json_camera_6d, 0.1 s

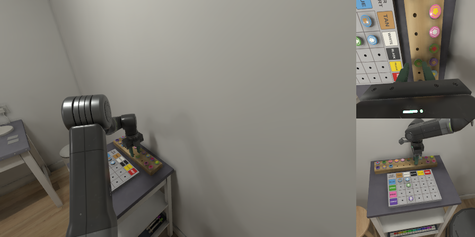R -259 210 882, 0 88 48, 66 -36 66, 35. Camera 685, 0 -87 -49
{"arm": {"position": [-0.259, 0.210, 0.882], "rotation": [-0.752, -0.321, 0.575, 0.659, -0.362, 0.660], "gripper": 0.035}}

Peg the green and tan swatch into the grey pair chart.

{"arm": {"position": [-0.250, 0.211, 0.886], "rotation": [-0.752, -0.320, 0.576, 0.659, -0.365, 0.657], "gripper": 0.035}}
